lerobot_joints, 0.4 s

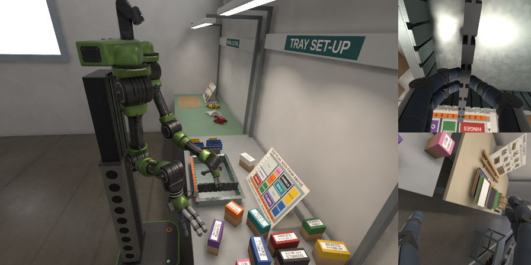R joints 56 -15 132 0 -106 1, 299 -547 1135, 42 -65 -63, 35 -53 77, 126, tips 0 -75 146, 12 74 147, -12 74 147. L joints -47 25 56 -36 -103 -39, 495 -94 953, 24 -1 -97, 1 100 0, 7, tips 0 12 144, 12 -12 146, -12 -12 146. Torso joints 842. Base. Camera 257 -1029 1791, 10 89 -45, 99 -10 2
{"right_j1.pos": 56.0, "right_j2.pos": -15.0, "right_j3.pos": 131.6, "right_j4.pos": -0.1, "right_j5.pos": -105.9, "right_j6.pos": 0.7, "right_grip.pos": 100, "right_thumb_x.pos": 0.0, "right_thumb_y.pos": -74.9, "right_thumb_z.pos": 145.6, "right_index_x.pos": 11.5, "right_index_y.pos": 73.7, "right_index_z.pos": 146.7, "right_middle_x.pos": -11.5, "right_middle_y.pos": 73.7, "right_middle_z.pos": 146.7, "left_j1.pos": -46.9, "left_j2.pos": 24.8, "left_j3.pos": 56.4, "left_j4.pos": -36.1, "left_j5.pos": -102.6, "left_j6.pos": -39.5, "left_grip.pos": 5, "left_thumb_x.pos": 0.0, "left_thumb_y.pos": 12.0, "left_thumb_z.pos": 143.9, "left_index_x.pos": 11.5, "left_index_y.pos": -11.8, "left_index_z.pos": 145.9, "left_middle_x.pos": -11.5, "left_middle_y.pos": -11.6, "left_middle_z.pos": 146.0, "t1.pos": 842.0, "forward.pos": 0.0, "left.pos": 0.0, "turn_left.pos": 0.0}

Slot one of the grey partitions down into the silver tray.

{"right_j1.pos": 56.0, "right_j2.pos": -15.0, "right_j3.pos": 131.7, "right_j4.pos": -0.1, "right_j5.pos": -105.8, "right_j6.pos": 0.7, "right_grip.pos": 100, "right_thumb_x.pos": 0.0, "right_thumb_y.pos": -74.8, "right_thumb_z.pos": 145.6, "right_index_x.pos": 11.5, "right_index_y.pos": 73.6, "right_index_z.pos": 146.8, "right_middle_x.pos": -11.5, "right_middle_y.pos": 73.6, "right_middle_z.pos": 146.8, "left_j1.pos": -46.9, "left_j2.pos": 27.7, "left_j3.pos": 45.7, "left_j4.pos": -35.2, "left_j5.pos": -96.2, "left_j6.pos": -34.9, "left_grip.pos": 0, "left_thumb_x.pos": 0.0, "left_thumb_y.pos": -11.0, "left_thumb_z.pos": 131.9, "left_index_x.pos": 11.5, "left_index_y.pos": 8.1, "left_index_z.pos": 135.9, "left_middle_x.pos": -11.5, "left_middle_y.pos": 9.3, "left_middle_z.pos": 136.1, "t1.pos": 842.1, "forward.pos": 0.1, "left.pos": 0.1, "turn_left.pos": 0.0}
